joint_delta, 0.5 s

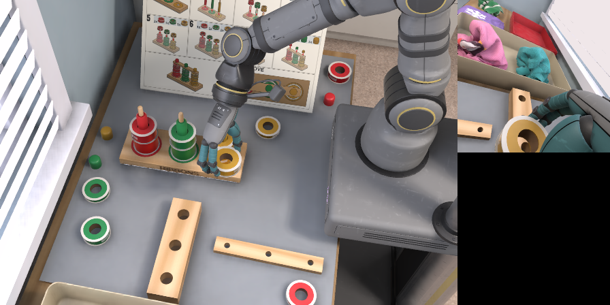R joints -3 5 -1 126 53 50 -86, 384 130 947, -20 13 -97, 55 84 0, 51, tips 12 7 105, 20 71 106, 5 71 105. Torso joints 526. Base. Camera 296 720 1848, 8 -56 -83, -99 -16 2

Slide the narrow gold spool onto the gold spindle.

R598550418406445634438485t500514499i499494500m500492499 B500500500
